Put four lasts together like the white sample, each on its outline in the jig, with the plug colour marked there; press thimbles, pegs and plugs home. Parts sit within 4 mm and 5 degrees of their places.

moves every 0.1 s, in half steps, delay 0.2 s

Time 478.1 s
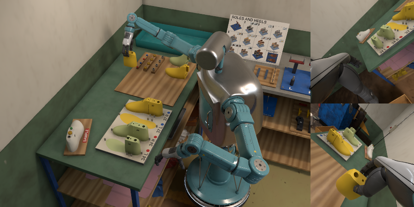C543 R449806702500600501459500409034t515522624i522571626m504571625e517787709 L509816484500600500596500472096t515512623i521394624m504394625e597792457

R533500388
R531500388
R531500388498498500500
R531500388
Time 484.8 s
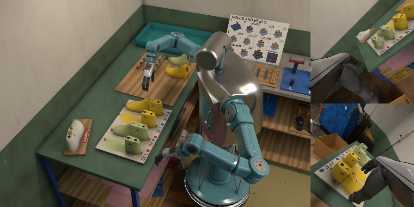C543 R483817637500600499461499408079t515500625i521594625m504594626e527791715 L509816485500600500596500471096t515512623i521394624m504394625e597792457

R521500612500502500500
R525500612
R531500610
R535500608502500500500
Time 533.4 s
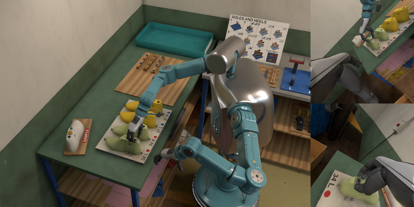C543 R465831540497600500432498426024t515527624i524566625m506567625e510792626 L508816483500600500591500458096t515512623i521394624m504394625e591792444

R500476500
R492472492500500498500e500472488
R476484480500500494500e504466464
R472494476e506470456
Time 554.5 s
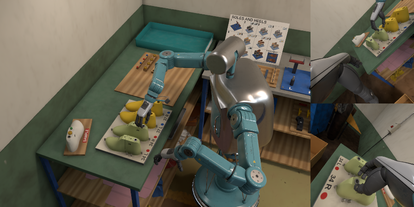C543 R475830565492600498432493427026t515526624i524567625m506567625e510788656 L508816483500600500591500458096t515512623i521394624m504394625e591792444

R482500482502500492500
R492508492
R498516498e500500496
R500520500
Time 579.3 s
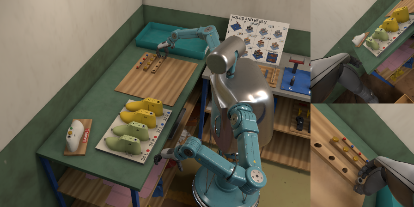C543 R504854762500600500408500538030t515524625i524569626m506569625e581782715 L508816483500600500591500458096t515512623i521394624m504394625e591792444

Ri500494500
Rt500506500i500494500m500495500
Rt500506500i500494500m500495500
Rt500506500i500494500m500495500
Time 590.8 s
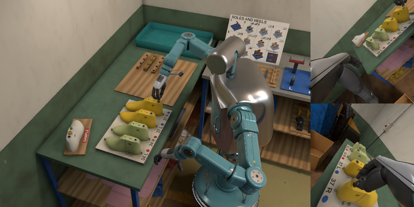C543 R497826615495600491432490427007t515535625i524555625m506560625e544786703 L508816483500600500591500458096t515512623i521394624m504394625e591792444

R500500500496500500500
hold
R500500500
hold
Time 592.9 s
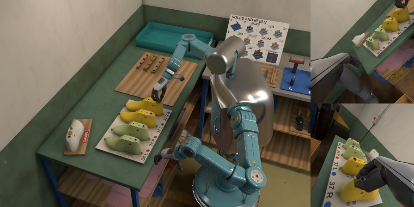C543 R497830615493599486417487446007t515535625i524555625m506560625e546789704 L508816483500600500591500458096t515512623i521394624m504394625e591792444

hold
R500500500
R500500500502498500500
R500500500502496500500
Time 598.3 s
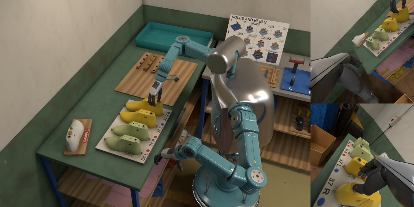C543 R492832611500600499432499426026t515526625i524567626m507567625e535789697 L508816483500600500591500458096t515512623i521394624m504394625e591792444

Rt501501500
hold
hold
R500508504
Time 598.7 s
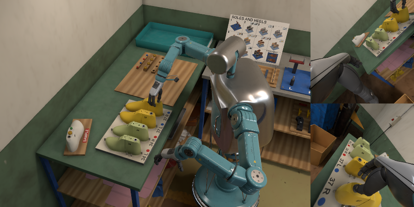C543 R492833611500600500432500426026t514526624i524567626m507567625e535789696 L508816483500600500591500458096t515512623i521394624m504394625e591792444

R500484504t502500501
R498448506498502502500
R498422516498504502500t501497501i500503500m500503500
R494436548500514500500t500496500i500504500m500504500
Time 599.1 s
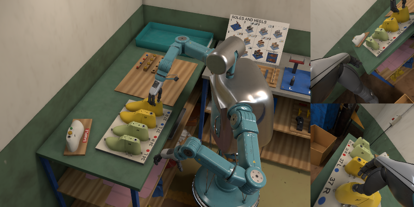C543 R492830611501600500432501427026t516526624i524567626m507567625e535788697 L508816483500600500591500458096t515512623i521394624m504394625e591792444

R486466582500524500500t499497500m500503500
R482488600500528500500
R484498604500530500500
R484500606500532500500
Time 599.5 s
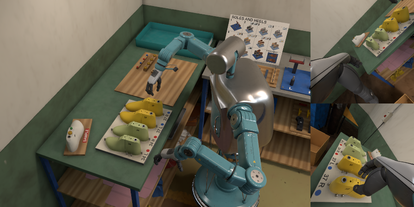C543 R490819624500600500424500436033t516523625i524571626m507571625e541783701 L508816483500600500591500458096t515512623i521394624m504394625e591792444

R484502606500532500500
R482502606502530500500
R482500606502530500500
R482500606500532500500
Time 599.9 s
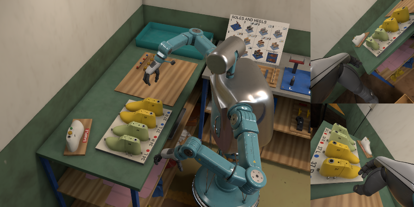C543 R487819643500600499412500452033t515523625i524571626m507571625e556783709 L508816483500600500591500458096t515512623i521394624m504394625e591792444

R484502606500532500500
R484502606502530500500
R484500604502530500500
R482500604500532500500
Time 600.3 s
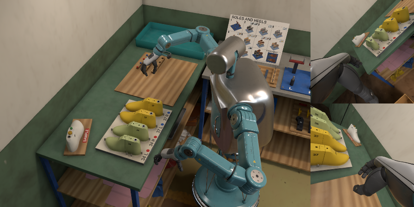C543 R483819669500600499403500476033t515523625i524571626m507571625e566781713 L508816483500600500591500458096t515512623i521394624m504394625e591792444

R482500606500532500500
R482502606502532500500
R484502606502532500500
R484504604502530500500
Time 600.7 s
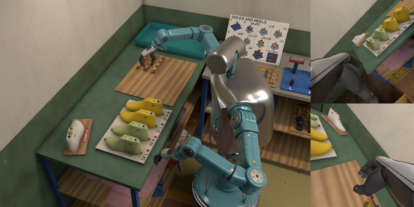C543 R479819689500600499400500496033t515523625i524571626m507571625e571780714 L508816483500600500591500458096t515512623i521394624m504394625e591792444

R484508604502530500500
R482522600502530500500
R484540594502528500500
R488562578502524502500
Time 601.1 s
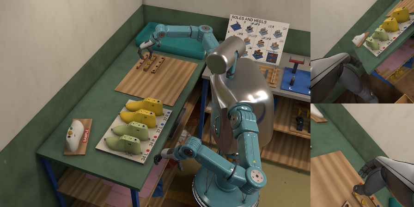C543 R475821714501600499402501521033t515523625i524571626m507571625e571780714 L508816483500600500591500458096t515512623i521394624m504394625e591792444

R490580560500518502500
R494586538500510500500
R496582520502506500500
R498566506
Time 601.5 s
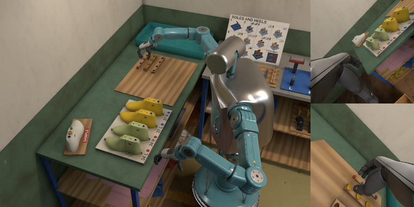C543 R473834729500600499407501537033t515523625i524571626m507571625e568782713 L508816483500600500591500458096t515512623i521394624m504394625e591792444

R500546500
R500522498
hold
hold
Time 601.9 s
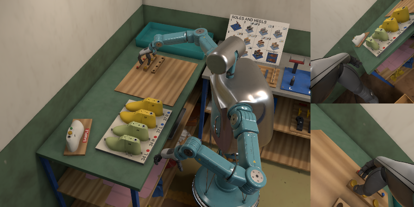C543 R473847731500600500408500538033t515523625i524571626m507571625e566785712 L508816483500600500591500458096t515512623i521394624m504394625e591792444

R500500500
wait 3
R502518500
R502534500
R500536500
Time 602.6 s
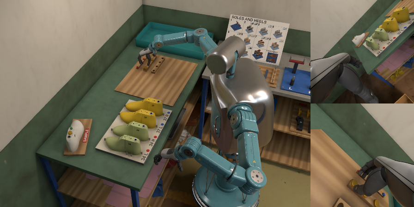C543 R472847731500600500408500538033t515523625i524571626m507571625e566785712 L508816483500600500591500458096t515512623i521394624m504394625e591792444

R500528500
hold
hold
R500500502
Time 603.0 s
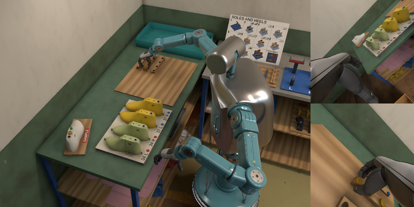C543 R473854731500600500408500538033t515523625i524571626m507571625e564787712 L508816483500600500591500458096t515512623i521394624m504394625e591792444

Rt500507500i500493500m500495500
hold
Rt500507500i500493500m500494500
Rt500506500i500493500m500494500
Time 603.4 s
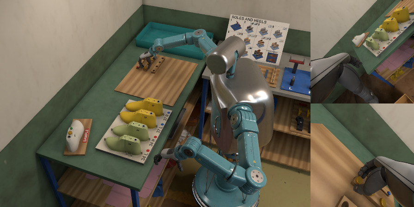C543 R473854731500600500408500538030t515524625i524570626m507570626e564787712 L508816483500600500591500458096t515512623i521394624m504394625e591792444

Rt500506500i500493500m500494500
Rt500501499i500498499m500494499
Rt500505498i499496498m500499499
Rt501509497i499494498m500497498
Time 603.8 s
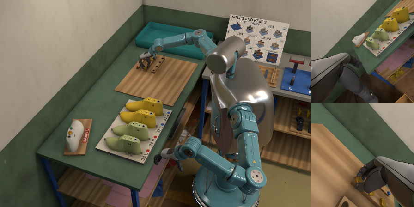C543 R473854731500600500408500538017t515530625i524562627m507562626e564787712 L508816483500600500591500458096t515512623i521394624m504394625e591792444

Rt501513497i499493498m499496498
Rt502513497i499492498m499495498
Ri498492498
Rm500494498
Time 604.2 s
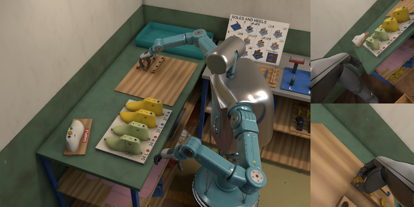C543 R473854731500600500408500538015t515531624i525561626m507562625e564787712 L508816483500600500591500458096t515512623i521394624m504394625e591792444

hold
hold
R500478498
R500452498
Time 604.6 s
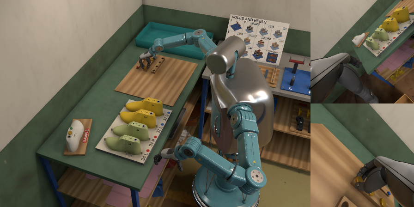C543 R473854731500600500408500538015t515532625i524562626m506562626e564787712 L508816483500600500591500458096t515512623i521394624m504394625e591792444

R500422500
R500404500
R498396490
R496396478500498500500
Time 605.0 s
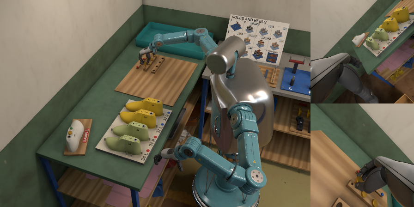C543 R473845731500600500408500538015t515532625i524562626m506561625e566785712 L508816483500600500591500458096t515512623i521394624m504394625e591792444

R492412450500494500500
R488434424500490500500
R484464404500488500500
R482486394500488500500
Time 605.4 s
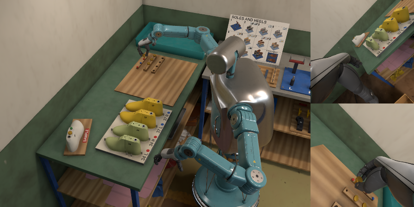C543 R472822723500600500407500535015t515532625i524562626m506561625e567782713 L508816483500600500591500458096t515512623i521394624m504394625e591792444

R483496390498488500500
R483500390498488498500
R483500390500488498500
R483500390500488500500e456506484
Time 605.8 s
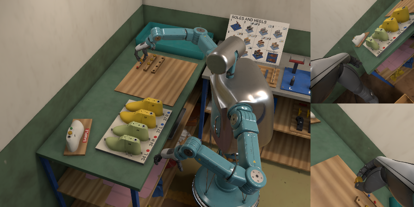C543 R468819701500600500404500527015t515532625i524562626m506561625e563783712 L508816483500600500591500458096t515512623i521394624m504394625e591792444

R483500390498486500500e456506482
R485500390498486500500e450506478
R485500390500484500500
R487500390500484500500
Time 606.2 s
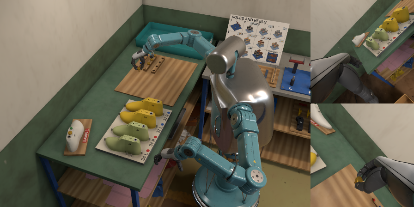C543 R465819681500600500402500519015t515532625i524562626m506561625e553785708 L508816483500600500591500458096t515512623i521394624m504394625e591792444

R489498388498484500500
R489498390500482500500
R489500390500480500500
R491502390500480500500
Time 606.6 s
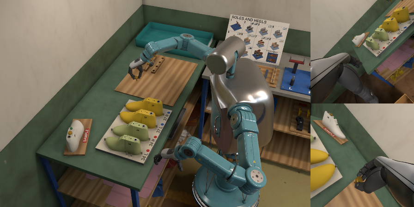C543 R462819654500600500400500506015t515532625i524562626m506561625e541787701 L508816483500600500591500458096t515512623i521394624m504394625e591792444

R493500390498480500500e446502448
R493498390498478500500e448498444
R495500390500478500500e450498440
R495500388500476502500
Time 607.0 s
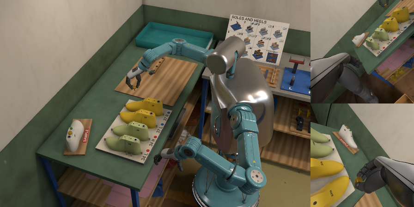C543 R460819630500600500400500491015t515532625i524562626m506561625e529788691 L508816483500600500591500458096t515512623i521394624m504394625e591792444

R495500388500476502500
R497500390500474500500
R499500390498474500500
R501498390498474500500
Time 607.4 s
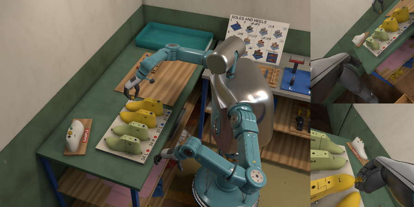C543 R459819610500600500403500476015t515532625i524562626m506561625e519789677 L508816483500600500591500458096t515512623i521394624m504394625e591792444

R501498390500472502500
R501500388500470502500e476492420
R501500388498472500500e480490416
R501500390498472500500e484492410
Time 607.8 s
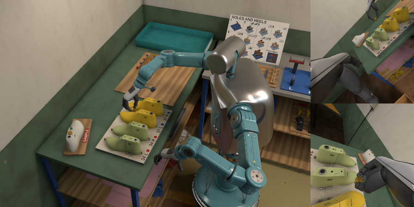C543 R458819583500600500411500455015t515532625i524562626m506561625e511789660 L508816483500600500591500458096t515512623i521394624m504394625e591792444

R501500390500470502500e490492406
R501500392500470502500
R500502398498474502500
R500508412498478500500
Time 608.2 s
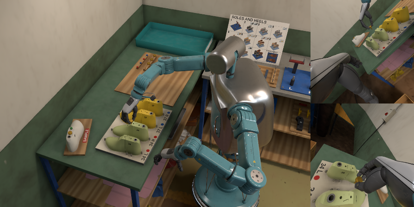C543 R458819559500600500423500437015t515532625i524562626m506561625e508787641 L508816483500600500591500458096t515512623i521394624m504394625e591792444

R500516444498486500500
R500522474498494502500
R498518494500498502500
hold
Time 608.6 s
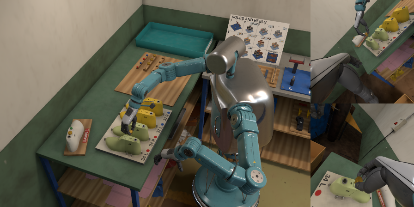C543 R459821543501600500432500427015t515532625i524562626m506561625e510786624 L508816483500600500591500458096t515512623i521394624m504394625e591792444

R500500500
hold
hold
hold
hold
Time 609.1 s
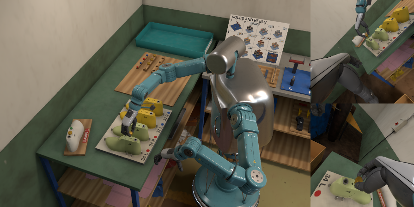C543 R458823543500600500432500426015t515532625i524562626m506561625e510787623 L508816483500600500591500458096t515512623i521394624m504394625e591792444

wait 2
R500506500
R500512498
R498516498
R498514500
R500514500
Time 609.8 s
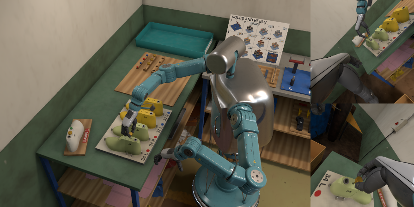C543 R458825543500600500432500426015t515532625i524562626m506561625e510788623 L508816483500600500591500458096t515512623i521394624m504394625e591792444

R500512500500502500500i498491497m500496498
R500510500500510500500
R500506500500520500500
R502504500500524500500
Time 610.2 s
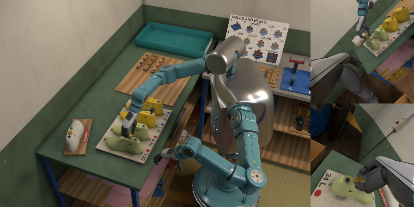C543 R458827543500600500432500427014t515532625i524561626m506561625e510790623 L508816483500600500591500458096t515512623i521394624m504394625e591792444

R500502500500526500500
R500500500500526500500e500490496
R500500500500522500500
R500500500500514500500e500488498
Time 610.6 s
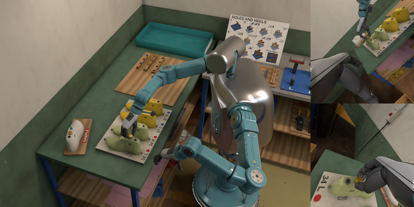C543 R458828543500600500419500441015t515532625i524561626m506561625e510790623 L508816483500600500591500458096t515512623i521394624m504394625e591792444

hold
hold
hold
R500502500500496500500
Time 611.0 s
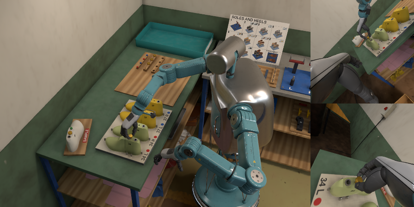C543 R458828543500600500415500448015t515532625i524561626m506561625e510788622 L508816483500600500591500458096t515512623i521394624m504394625e591792444

R500502500500492500500
R500502500500490500500
R500502500500490500500
R500502500500490500500
R500502500500490500500
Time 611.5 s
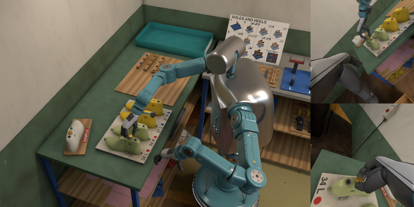C543 R458829543500600500417500445015t515532625i524561626m506561625e510788622 L508816483500600500591500458096t515512623i521394624m504394625e591792444

R500504500500492500500
R500504502500492500500
R500504502500490500500
R500504500500490500500
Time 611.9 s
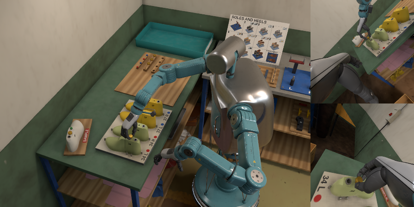C543 R458829543500600500421500438014t515532625i524561626m506561625e510789623 L508816483500600500591500458096t515512623i521394624m504394625e591792444

R500506500500490500500
R500506500500490498500
R500506500500492498500
R500506500500492500500
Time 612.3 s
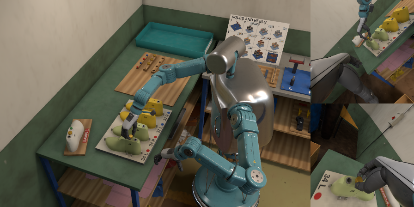C543 R458829543500600499425499434014t515532625i524561626m506561625e510789624 L508816483500600500591500458096t515512623i521394624m504394625e591792444

R500508502500490500500
R500508502500492500500t501509497i499493498m500498499
R498506500500496500500t500503499i500498499m500499499
Rt500499500i500501500m500501500
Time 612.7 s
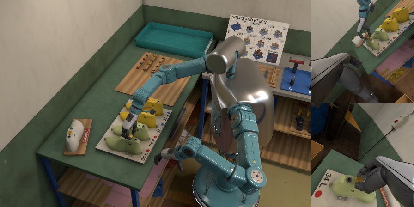C543 R458829543500600499431499428014t515532625i524561626m506561625e510790624 L508816483500600500591500458096t515512623i521394624m504394625e591792444

R500502500t500499500i500502500m500501500
Rt500498500i499502500m500502500
Rt500498500i499502500m500503500
Rt501495500i499506500m500506500
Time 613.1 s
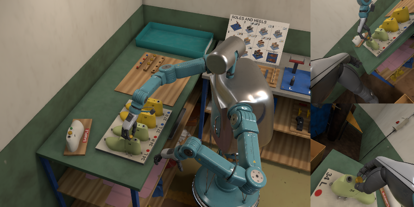C543 R458830543500600499432499427018t515530625i524563626m506562625e510790624 L508816483500600500591500458096t515512623i521394624m504394625e591792444

Rt501495500i500506500m500506501
Ri500504499
hold
hold
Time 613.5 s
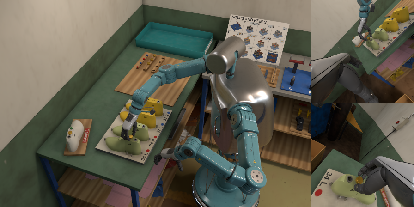C543 R458830543500600499432499427025t515526625i523567626m506567625e510790624 L508816483500600500591500458096t515512623i521394624m504394625e591792444

hold
R500496500
R500480500
R500464498
R490470484502498500500e504468472
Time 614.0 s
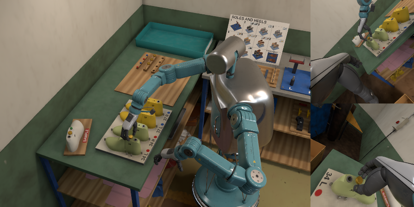C543 R458830543500600499432499427030t515524625i524569625m506569626e510790624 L508816483500600500591500458096t515512623i521394624m504394625e591792444

R478488474e510466452
R480498478e510476460
R490504490e504488482
R496508496e502494494
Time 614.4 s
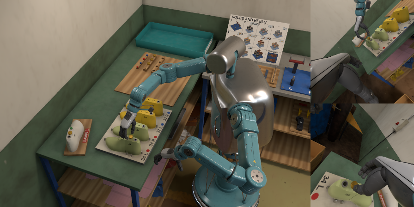C543 R456825540500600500433500426031t515524625i524569625m506569626e511785619 L508816483500600500591500458096t515512623i521394624m504394625e591792444

R498512500
R500514500
R500516500
R500516500t500501499
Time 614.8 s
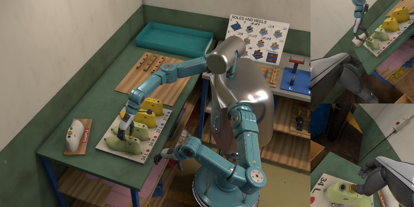C543 R455826539500600500433500426031t515524625i524569625m506569626e512783616 L508816484500600500591500458096t515512623i521394624m504394625e591792444

R500520500
R500524500
R498528500
R498532500
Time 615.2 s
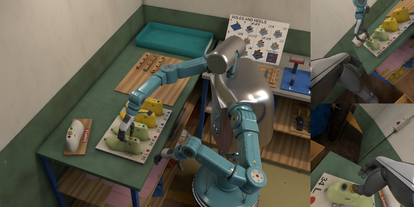C543 R455828539500600500433500426031t515523624i524569625m506569626e512784616 L508816484500600500591500458096t515512623i521394624m504394625e591792444

R498532500t500501501
R498526502
R498526500t500501501
Rt500501501
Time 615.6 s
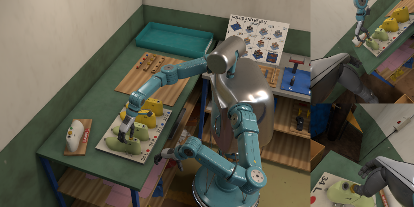C543 R455830539500600500433500426030t515524624i524569625m506569626e512785616 L508816484500600500591500458096t515512623i521394624m504394625e591792444

hold
R498522500
R498504500
R496480504t501499501i500501500m500501500
R496450518498502502500t501498501e490464528
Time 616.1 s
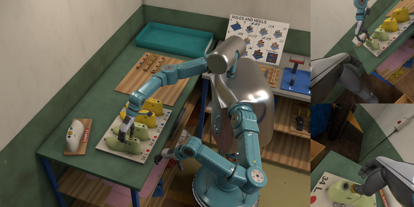C543 R455830539500600500433501426029t514525624i524569625m506569626e512785615 L508816484500600500591500458096t515512623i521394624m504394625e591792444

R500432540498504502500t501498500
R500454574500508500500t500499499
R496482600500510498500
R495498612500512498500
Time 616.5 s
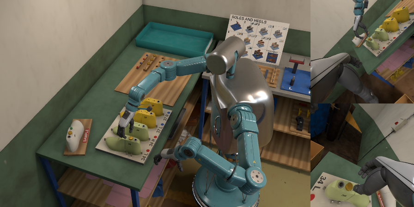C543 R455821543500600500432500427032t515524625i524570625m506570626e510780621 L508816483500600500591500458096t515512623i521394624m504394625e591792444

R497502614500512500500e501500612
R497502614500512500500e510498606
R495500616500512498500e516500598
R495502616500512498500e520504592
